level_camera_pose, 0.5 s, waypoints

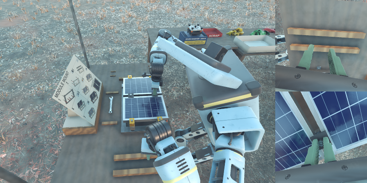R 118 715 747, 0 100 0, 16 0 99, 12. L 68 655 270, -1 100 1, -100 -1 9, 34. Base. Camera 1643, 0 69 73, 100 0 0
R529679437500600500516500599012 L517664318499600501400499509034 B500500500

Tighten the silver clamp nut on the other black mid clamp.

R530679437500600500595500530007 L517664318499600500400499509034
